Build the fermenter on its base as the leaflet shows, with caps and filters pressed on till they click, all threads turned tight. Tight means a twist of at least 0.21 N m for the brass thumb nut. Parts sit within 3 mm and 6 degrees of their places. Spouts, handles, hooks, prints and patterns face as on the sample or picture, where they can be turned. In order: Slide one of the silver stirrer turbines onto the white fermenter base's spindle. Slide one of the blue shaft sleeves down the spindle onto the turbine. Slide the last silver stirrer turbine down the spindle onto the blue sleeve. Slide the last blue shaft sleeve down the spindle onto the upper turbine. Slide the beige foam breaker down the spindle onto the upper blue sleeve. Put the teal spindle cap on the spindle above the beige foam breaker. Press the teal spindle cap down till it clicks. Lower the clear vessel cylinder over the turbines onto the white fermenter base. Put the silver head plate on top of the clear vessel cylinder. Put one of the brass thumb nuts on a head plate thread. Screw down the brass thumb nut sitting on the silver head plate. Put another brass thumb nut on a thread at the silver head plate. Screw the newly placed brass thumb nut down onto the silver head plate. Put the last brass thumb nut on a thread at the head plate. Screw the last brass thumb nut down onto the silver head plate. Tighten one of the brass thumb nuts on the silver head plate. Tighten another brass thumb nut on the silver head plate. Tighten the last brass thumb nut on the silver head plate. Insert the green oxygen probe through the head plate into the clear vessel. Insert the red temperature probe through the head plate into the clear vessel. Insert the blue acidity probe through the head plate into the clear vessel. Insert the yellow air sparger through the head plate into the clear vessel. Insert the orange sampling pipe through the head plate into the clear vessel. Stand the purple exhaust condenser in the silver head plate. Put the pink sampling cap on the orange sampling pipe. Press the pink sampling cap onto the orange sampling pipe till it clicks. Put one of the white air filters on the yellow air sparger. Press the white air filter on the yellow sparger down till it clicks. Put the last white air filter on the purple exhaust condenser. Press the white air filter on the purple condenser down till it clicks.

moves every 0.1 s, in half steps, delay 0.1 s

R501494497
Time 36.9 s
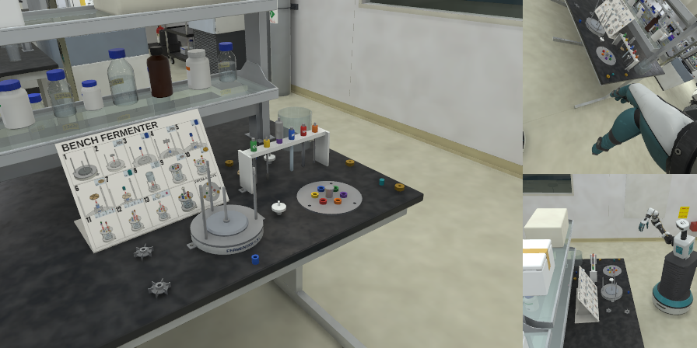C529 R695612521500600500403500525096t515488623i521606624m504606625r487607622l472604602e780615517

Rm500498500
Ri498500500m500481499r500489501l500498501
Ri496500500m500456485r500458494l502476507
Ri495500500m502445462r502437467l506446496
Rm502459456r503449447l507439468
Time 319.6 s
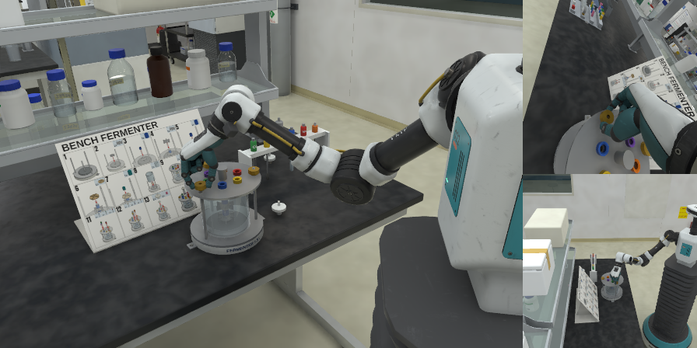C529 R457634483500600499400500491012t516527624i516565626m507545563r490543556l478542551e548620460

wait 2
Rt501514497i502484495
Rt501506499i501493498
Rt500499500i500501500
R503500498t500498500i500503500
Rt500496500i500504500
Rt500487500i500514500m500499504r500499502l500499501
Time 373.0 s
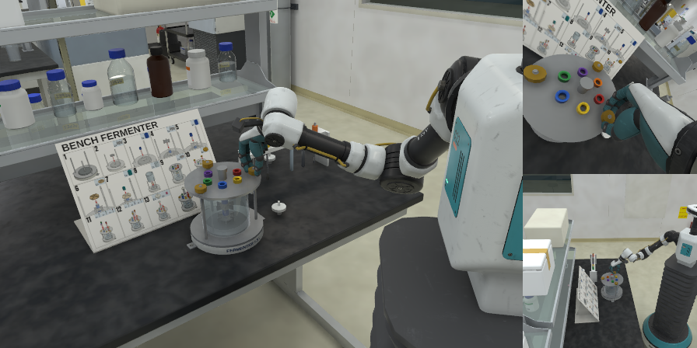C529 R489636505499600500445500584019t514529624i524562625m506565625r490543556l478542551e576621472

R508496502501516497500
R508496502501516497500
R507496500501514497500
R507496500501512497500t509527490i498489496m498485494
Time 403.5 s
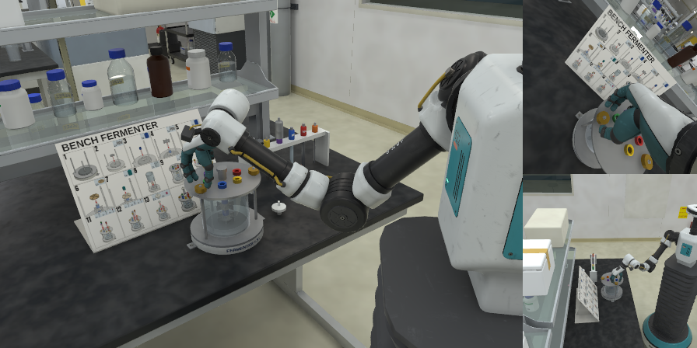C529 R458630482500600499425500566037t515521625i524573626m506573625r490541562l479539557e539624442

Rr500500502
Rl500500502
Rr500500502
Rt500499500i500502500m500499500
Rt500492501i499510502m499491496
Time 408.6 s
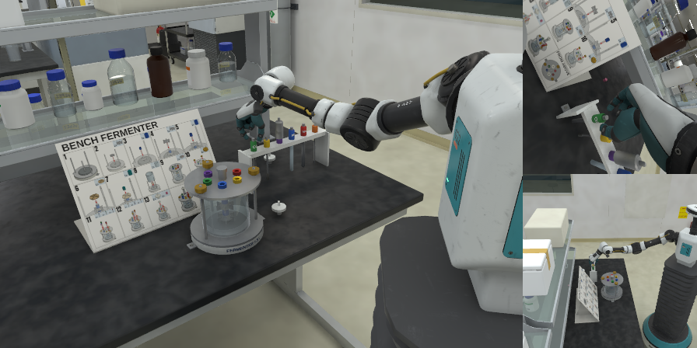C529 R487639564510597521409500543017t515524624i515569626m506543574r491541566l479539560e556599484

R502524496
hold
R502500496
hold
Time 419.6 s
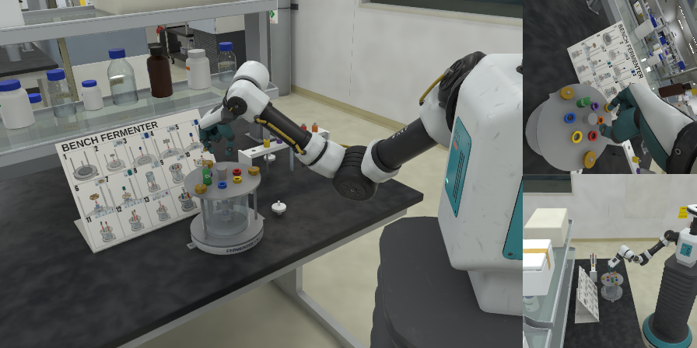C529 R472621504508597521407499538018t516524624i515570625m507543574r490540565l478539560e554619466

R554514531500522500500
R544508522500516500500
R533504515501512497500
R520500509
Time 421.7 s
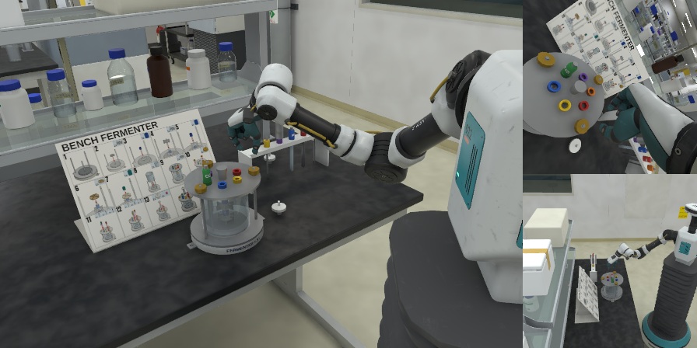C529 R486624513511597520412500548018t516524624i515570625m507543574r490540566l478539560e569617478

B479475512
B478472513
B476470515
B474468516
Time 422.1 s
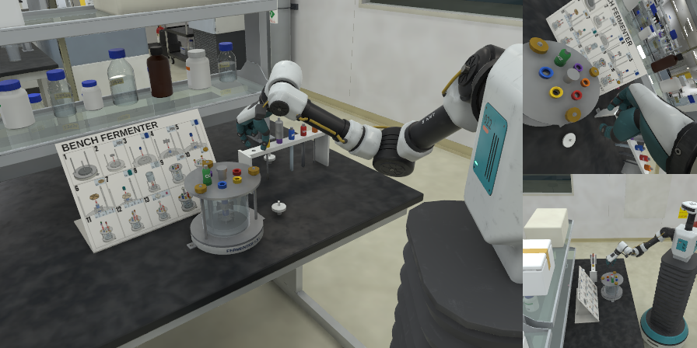C529 R492624520510597520410500544018t516524624i515570625m507543574r490540566l478539560e577617489

B473467516
B472466517
B471465517
B470464518
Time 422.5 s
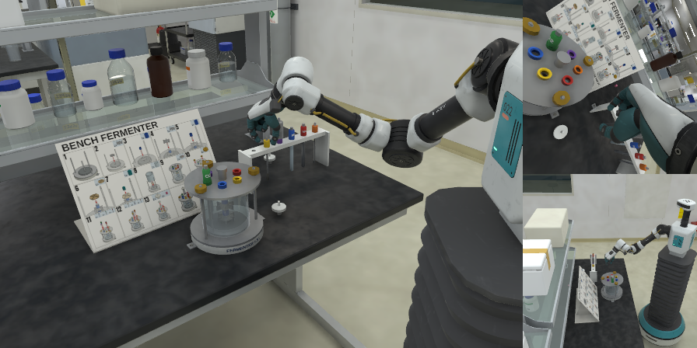C529 R499624528509597521408500540018t516524624i515570625m507543574r490540566l478539560e586617501

B470463518
B471464518
B472465517
B472466517
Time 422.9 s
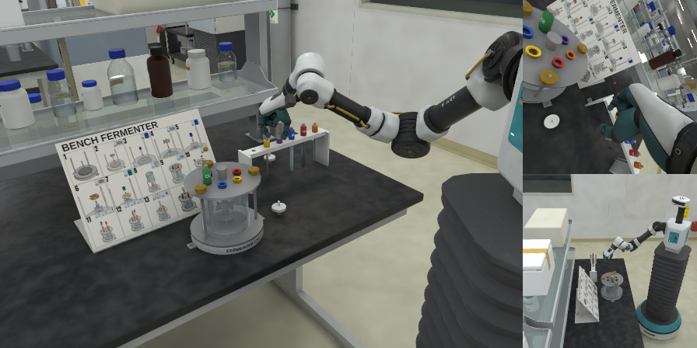C529 R506624537507597521406500535018t516524624i515570625m507543574r490540566l478539560e593617514

B473466516
B474468516
B475470515
B477473514
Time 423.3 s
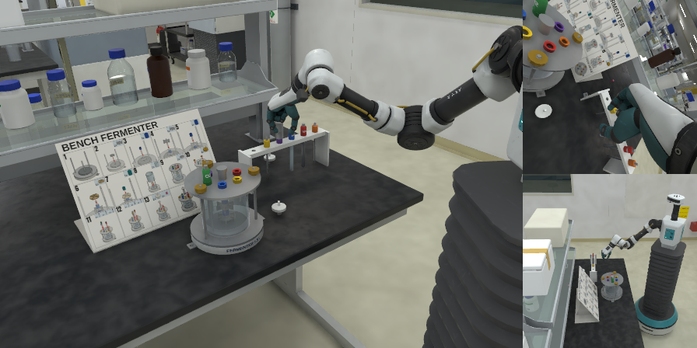C529 R511624545506597521405500531018t516524624i515570625m507543574r490540566l478539560e600617526

B479475512
B482477511
B484480510
B486483508
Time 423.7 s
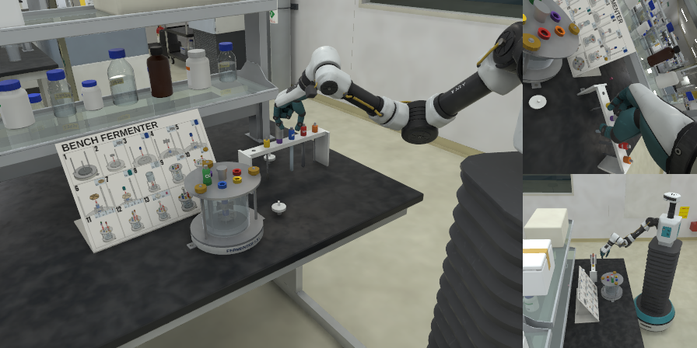C529 R515624550506597522404500527018t516524624i515570625m507543574r490540566l478539560e604617535

B489486507
B492490505
B494493503
hold
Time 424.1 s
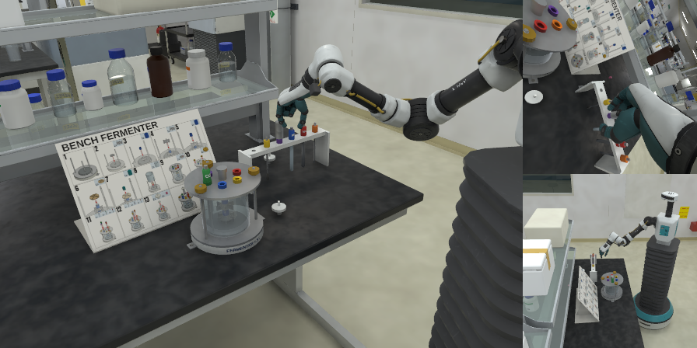C529 R517624554505597522403500526018t516524624i515570625m507543574r490540566l478539560e606618539

hold
hold
hold
R500498500
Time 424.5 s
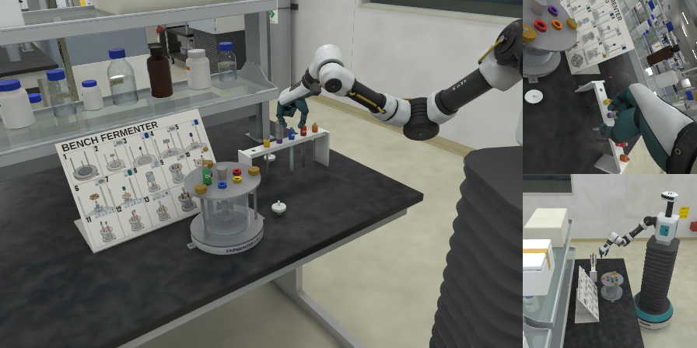C529 R517624553505597522403500526018t516524624i515570625m507543574r490540566l478539560e606617540

hold
hold
hold
hold
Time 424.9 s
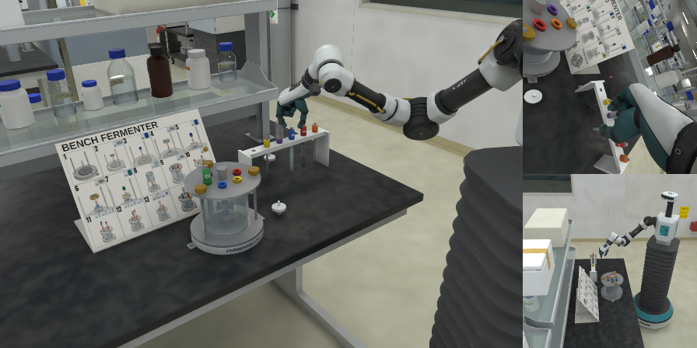C529 R517624554505597522403500526018t516524624i515570625m507543574r490540566l478539560e606617540

hold
R506488513500504500500
R510482531500508500500
R513484553500514500500
R518494568502518499500
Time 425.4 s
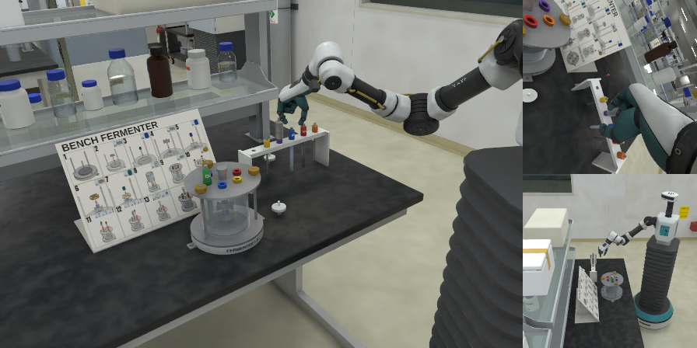C529 R518622559507597521405500531018t516524624i515570625m507543574r490540566l478539560e608614545

R522504583502522499500
R525512590500524500500
R527518594500524500500
R526522589500522500500
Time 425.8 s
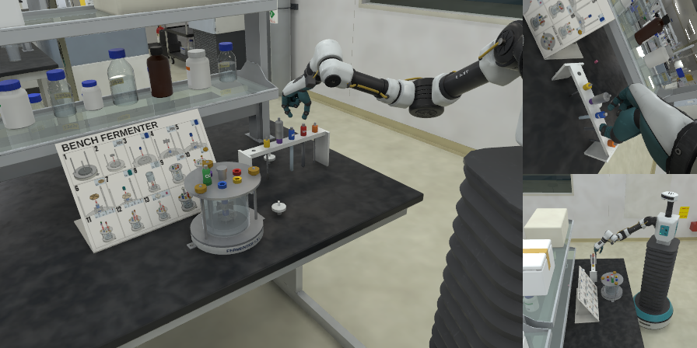C529 R523625577511597520411500545018t516524624i515570625m507543574r490540566l478539560e616604556

R523524577500520500500
R520526563501518502500
R513526544501512502500
R509524530501508502500
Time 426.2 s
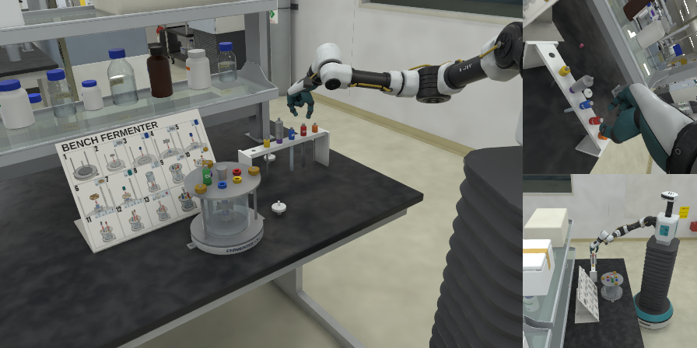C529 R527631591513597519417500556018t516524624i515570625m507543574r490540566l478539560e621599561

R506512513
R504504502
hold
hold
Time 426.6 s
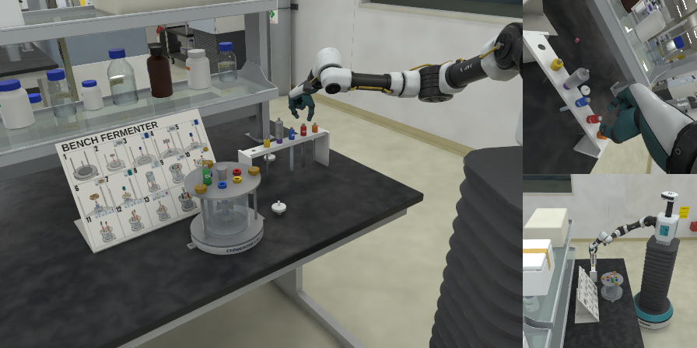C529 R528633593513597519418500557018t516524624i515570625m507543574r490540566l478539560e621599561

hold
R501512495
R502528492
R503538493
R502538496
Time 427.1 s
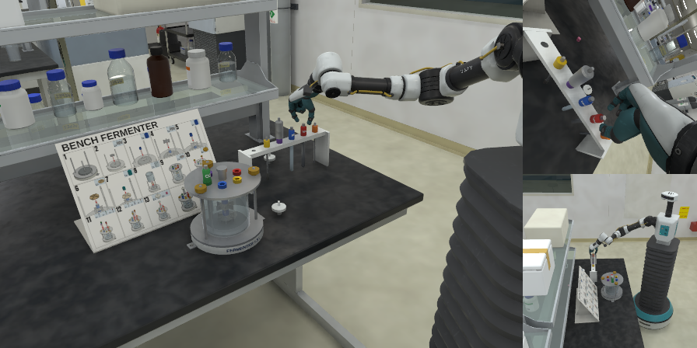C529 R528638592513597519418500557018t516524624i515570625m507543574r490540566l478539560e622602559

R501532497
R501526497
R501512497
hold
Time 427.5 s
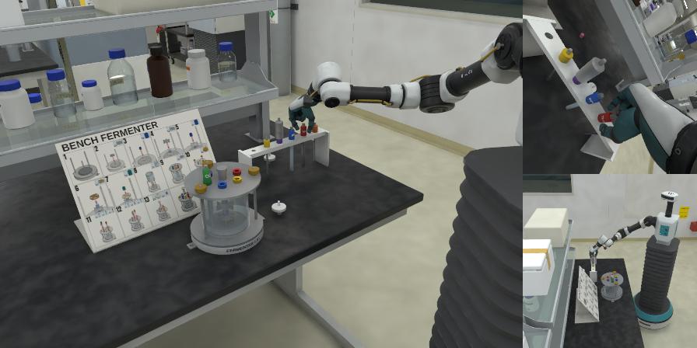C529 R528644592513597519418500557018t516524624i515570625m507543574r490540566l478539560e622606557

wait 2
Rt499504501i500494500
hold
Rt500504500i501494500
Rt500506500i501494500
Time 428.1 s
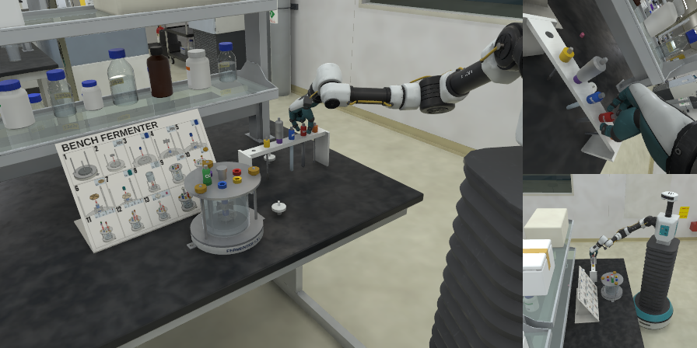C529 R528644592512597519418500557013t515526625i515566626m507543574r490540566l478539560e622606557

Ri501494500
Rt500504500i500494500
Rt501505498i501493498
Rt502517494i503483493m500500497r500500498l501500498
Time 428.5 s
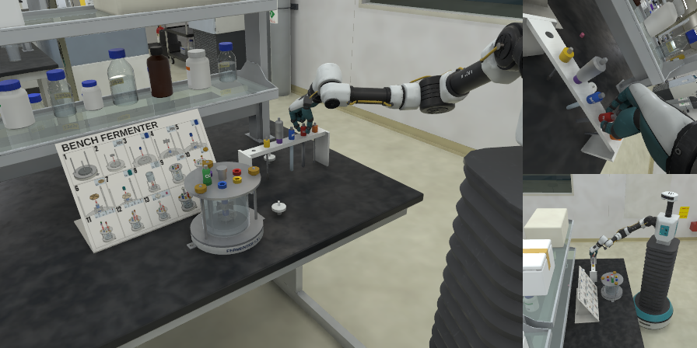C529 R528644592512597519418500557007t515530625i515561626m507543574r490540566l478539560e622606557

Rt503528488i505473487r500500497
Rt503531487i505472486m500500497l501500497
R501484497i505471486m500500497r500500497
R501466497m500500497r500500497l501500497
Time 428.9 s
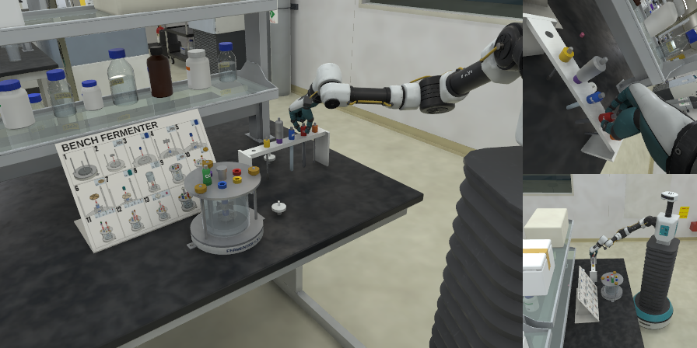C529 R528644592513597519418500557004t515532624i517560625m507543572r490540563l479539558e622606557

R502442499m500500497
R502424499m500500497r500500497l500500498
R501412497m500500497l500500498
R501406497
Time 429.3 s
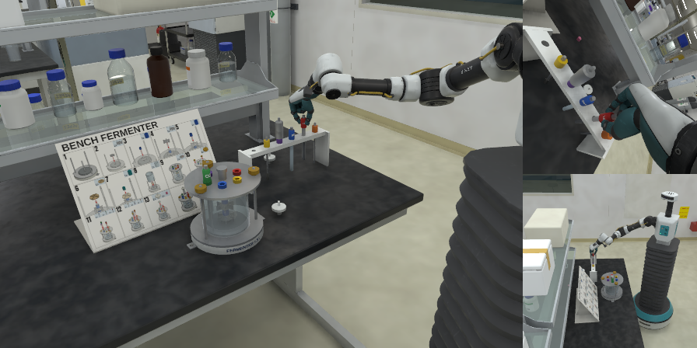C529 R528633592512597519418499557004t515532624i516560625m507544567r490540560l479540554e622598562

R501404497m500500497r500501498l500501498
R501404497
R488410496501498502500
R462418495507494508500m500501498r500501499l500501499
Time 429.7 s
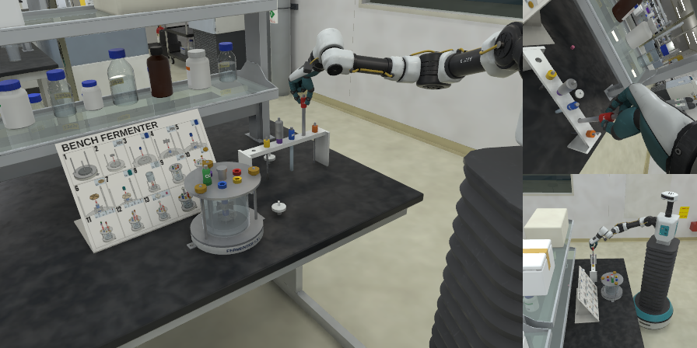C529 R527614592512597519418499557005t515532624i516560625m507544564r490541558l478540552e619589565

R433434487510492513500
R412450474511492514500
R405464455508494514500t504529488r499501499l500501499
R409474438505496509500
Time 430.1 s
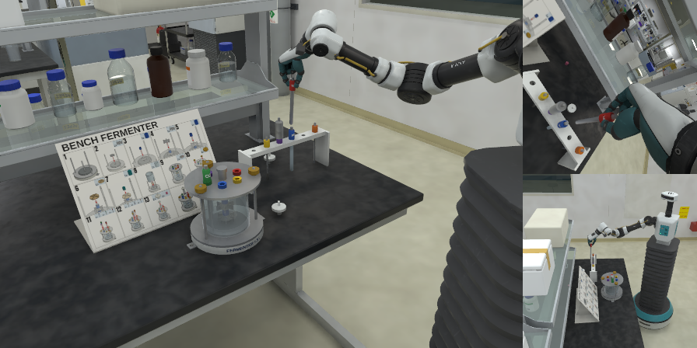C529 R516603591504597524416491553005t515532624i516560625m507545563r490541557l478541552e603598554

R422478421
R437480407498500497500
R450482399496500493500
R457484395496500493500
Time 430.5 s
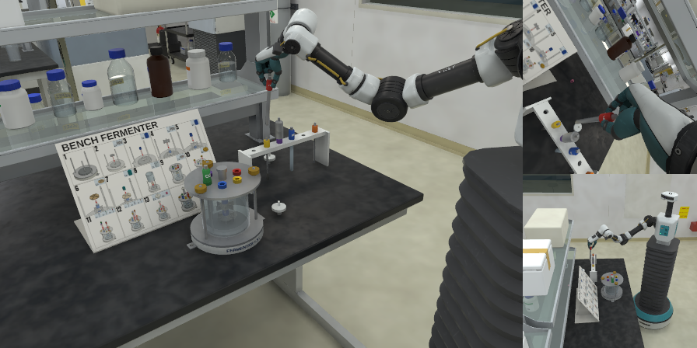C529 R498599574502597524415489552005t515532624i516560625m507545563r489542556l478542551e578600528

R462488392496502493500
R465490393496504493500
R467488389496504493500
R470488389496504493500
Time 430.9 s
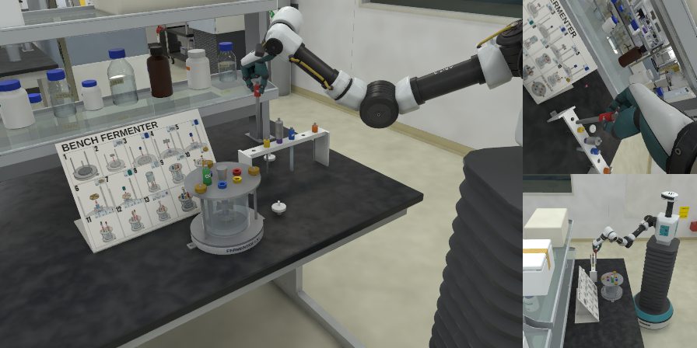C529 R490597553507597521415495553005t515532624i516560625m507545563r489542556l478542551e568596510

R472490388
R474492387498502497500
R475492389498504497500
R476494391
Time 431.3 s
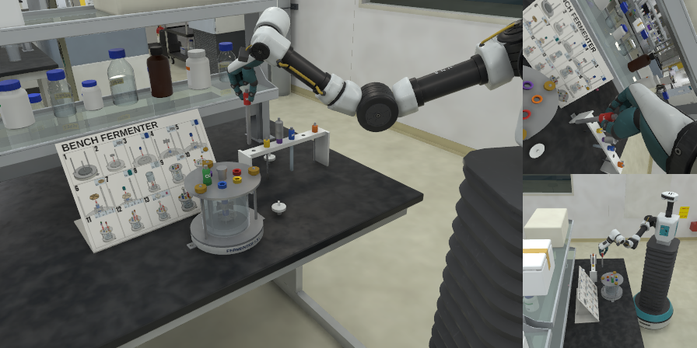C529 R484596533511598519416498555005t515532624i516560625m507545563r489542556l478542551e565593498

R478500399501504497500
R482506408
R487510428500502500500
R492514449
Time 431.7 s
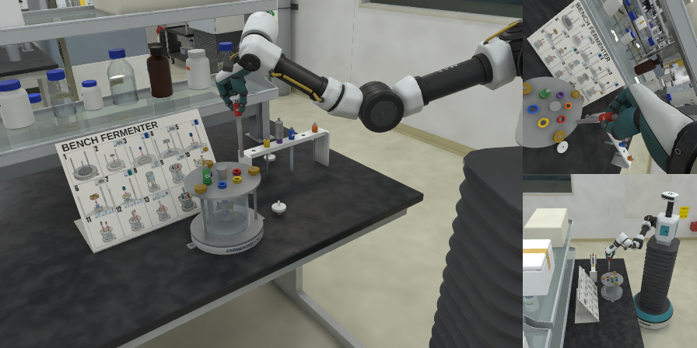C529 R479597511513597519418500557005t515532624i516560625m507545563r489542556l478542551e563587482

R496514470
R501506486
hold
R503496498
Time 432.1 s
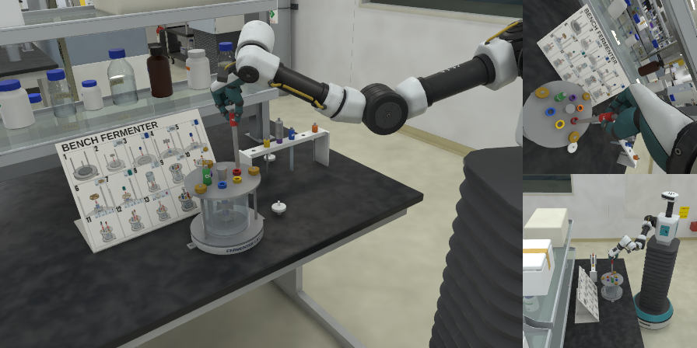C529 R478600506513597519418500557005t515532624i516560625m507545563r489542556l478542551e563588480

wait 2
Rt505529488r500501500
hold
R504494500
hold
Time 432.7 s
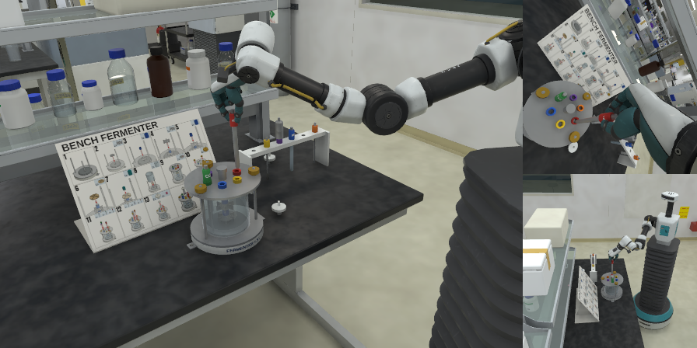C529 R478600506513597518418500557005t516532624i516559625m507545563r490543556l478542551e563588480

hold
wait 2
R501498497
R501502497
R499502498
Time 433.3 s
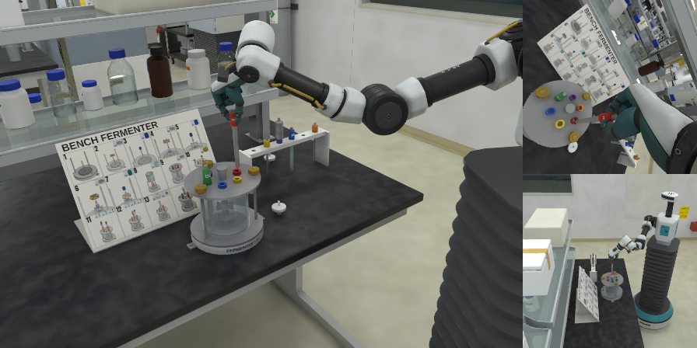C529 R478600506513597518418500557005t516532624i516559625m507545563r490543556l478542551e563588480

R500502500
R502502499
R503506498
R503506498
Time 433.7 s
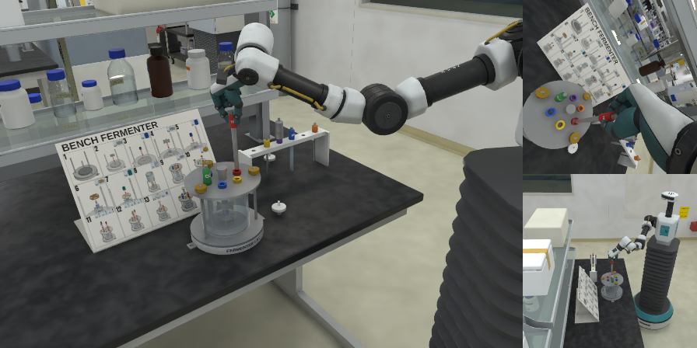C529 R477601506513597518418500557005t516532624i516559625m507545563r490543556l478542551e563588480

R503506498
R502504499
R503506498
R503506498
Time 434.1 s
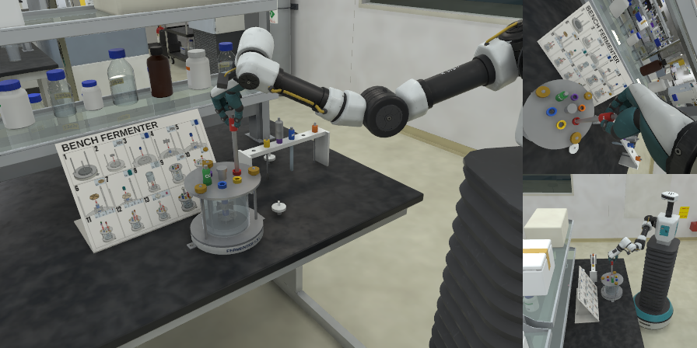C529 R477603506513597518418500557005t516532624i516559625m507545563r490543556l478542551e564589480

R502508496
hold
R503508498
hold
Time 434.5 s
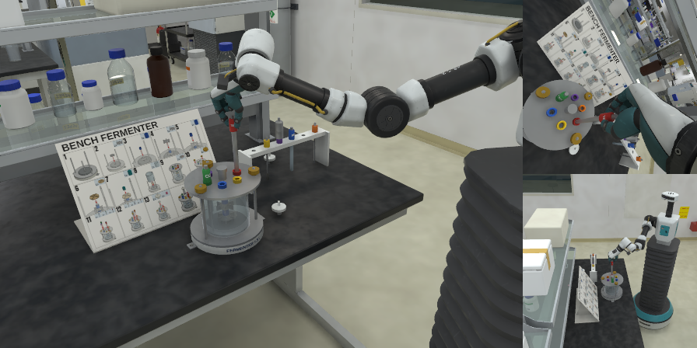C529 R477604506512598519418499557005t515532624i516559625m507545563r490543556l478542551e564589480

hold
hold
R503524498
R504544495
R504564495
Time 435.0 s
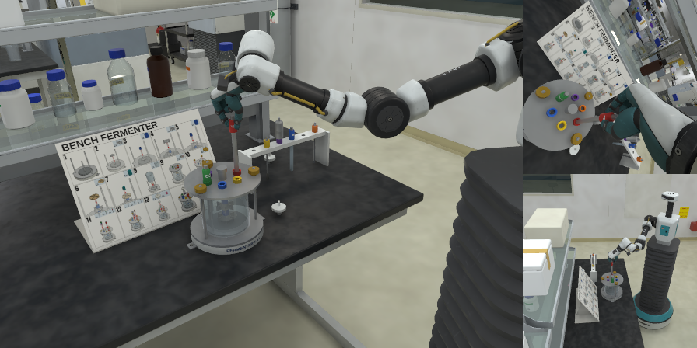C529 R477606506512598519418499557005t515532624i516559625m507545563r490543556l478542551e564591480

R504572495
R505576497
R505576497
R507568496
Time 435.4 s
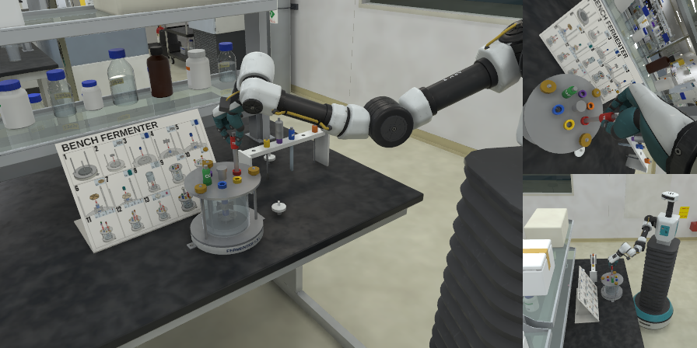C529 R477619506512597519418499557005t515532624i516559625m507545563r490543556l478542551e567597480

R507556496
R505538497
hold
hold
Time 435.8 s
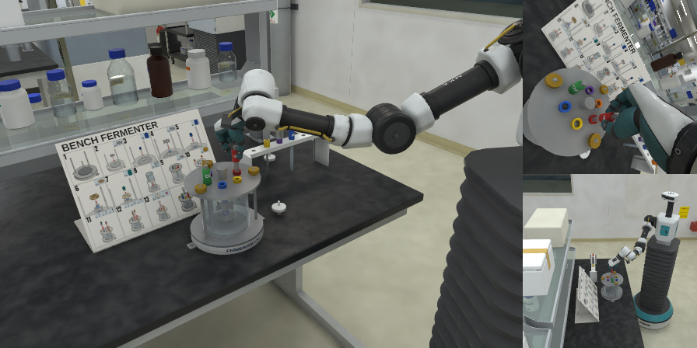C529 R477625506512597519418499557005t515532624i516559625m507545563r490543556l478542551e568600480

hold
R505508497
R505514497
R505522497
R505532497
R505534497
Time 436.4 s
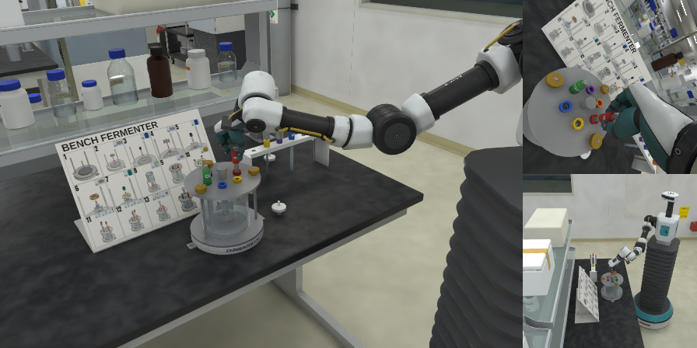C529 R477627506512598519418499557005t515532624i516559625m507545563r490543556l478542551e569601481

R505534497
R503532498
R505526497
R506518499
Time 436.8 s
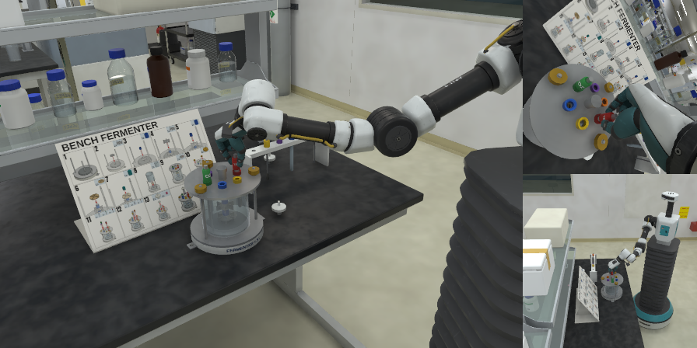C529 R477631506512597519418499557005t515532624i516559625m507545563r490543556l478542551e570602481

hold
hold
hold
R503502498t502515495i502485494
R503494498t501500500i500499500
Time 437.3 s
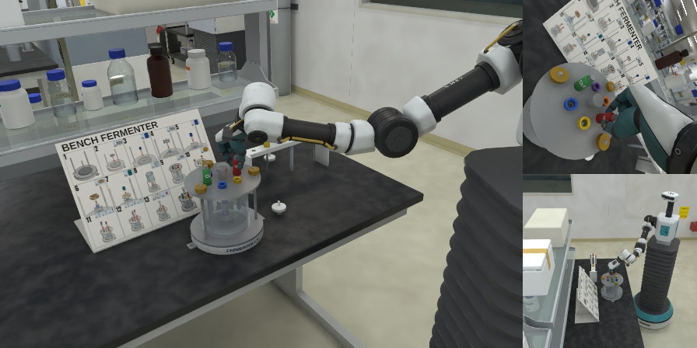C529 R478632506512597519418499557005t515532624i516559625m507545563r490543556l478542551e570602481

R503494498t500498500i500502500
R505494497t500496500i500504500
Rt500493500i500509500m500500502r500499502l500499501
R505490497t500493500i500509500m500497504r500500504l501498505
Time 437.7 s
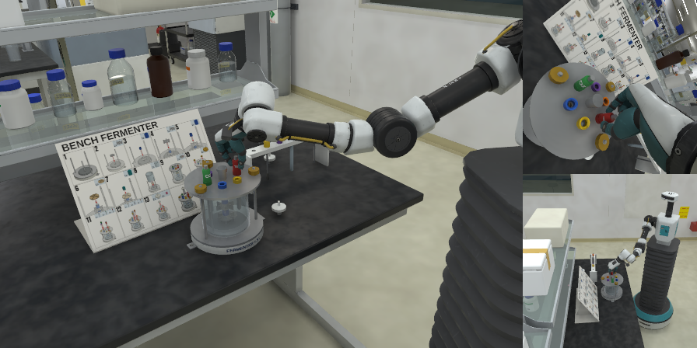C529 R478632506513597518418500557011t515528624i516563625m507545563r490543556l478542551e570602481

R503474498t500496500i500506500m499499509r500499504l500499503
R502454499t500499500i500501500m499500508r501497504l501498505
R504434507499494498500t500501500m500501506r500498504l501499504
R509428515498488497500m500500502r500499505
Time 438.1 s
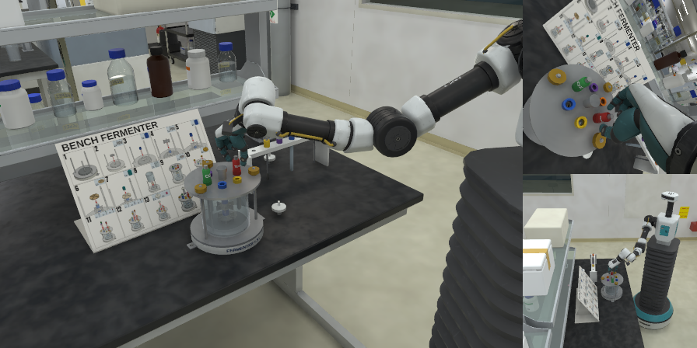C529 R478626506513597518418500557019t515523624i516570625m506543571r490540561l478540556e569600481

R515442533495476496500m500500502
R523468545492466495500l500500502
R527488556492462495500r500500501
R529496555492460495500
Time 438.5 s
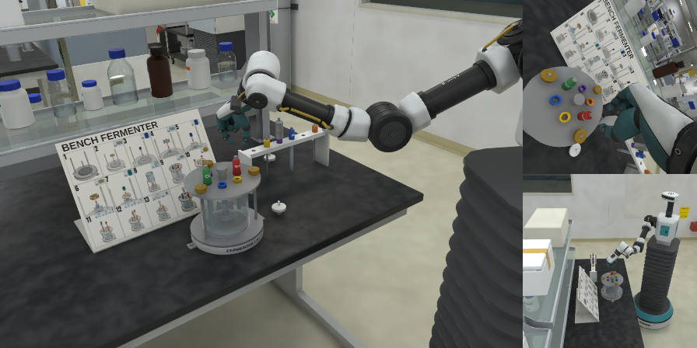C529 R481617513513598517409505541018t515524624i516570626m506543574r490540566l479539559e569602489

R528500553493458497500
R528500551495460496500
R528502551496460498500
R530502550496460498500
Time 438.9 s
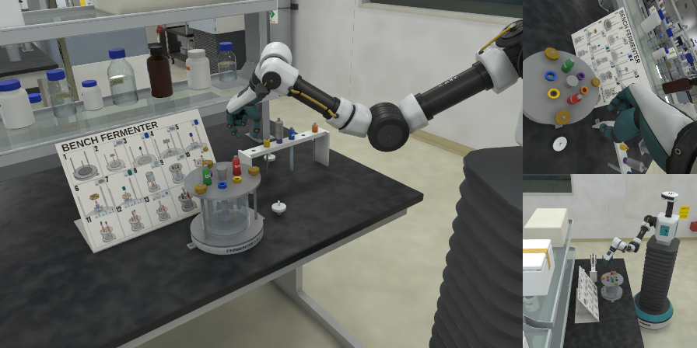C529 R486618524511598516401508514018t515524624i516570626m506543574r490540566l478539560e573607503

R530502550496460498500
R531502551496458498500
R533504550497458499500
R533504550497460499500
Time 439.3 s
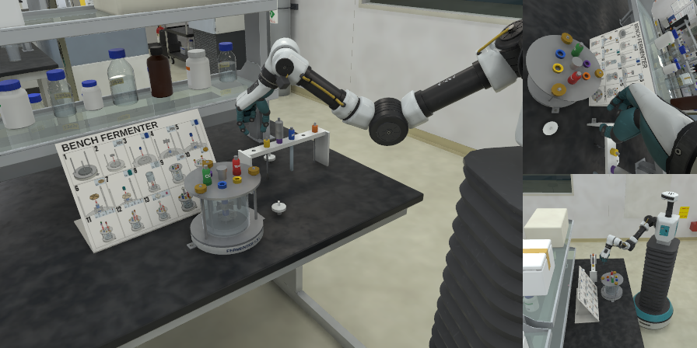C529 R491619535507598517402510485018t515524624i516570626m506543574r490540566l478539560e579608519

R534504547497460499500
R535504549498460501500
R536504548498458501500
R537502550499458503500
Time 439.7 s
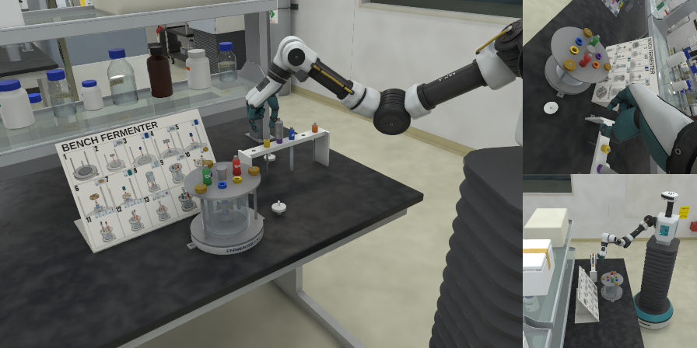C529 R498621545502598517410510458018t515524624i516570626m506543574r490540566l478539560e587606534

R538502552499460503500
R539504553500460504500
R541504552501460506500
R541504552500460507500
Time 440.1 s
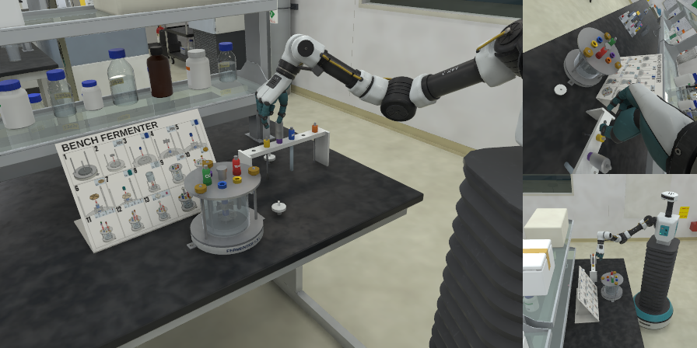C529 R505622556495598517425508434018t515524624i516570626m506543574r490540566l478539560e595601547

R543504551501460509500
R544504553502460511500
R545506555503460512500
R543506556502462515500
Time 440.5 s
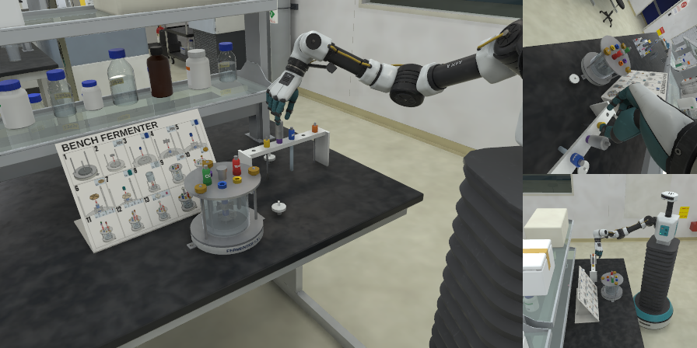C529 R512624567484597516446505416018t515524624i516570626m506543574r490540566l478539560e604594557

R541510557503464517500
R539514556504466518500
R527520552504474521500
R513524544505482523500
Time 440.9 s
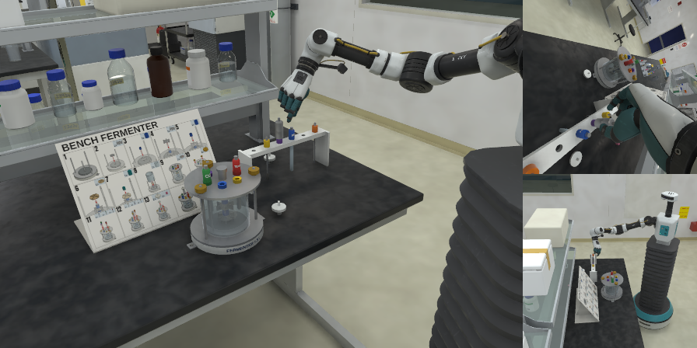C529 R519627578469594512467502405018t515524624i516570626m506543574r490540566l478539560e611588563

R503528531505488520500
R496530521502494515500
R496520509501498509500
hold
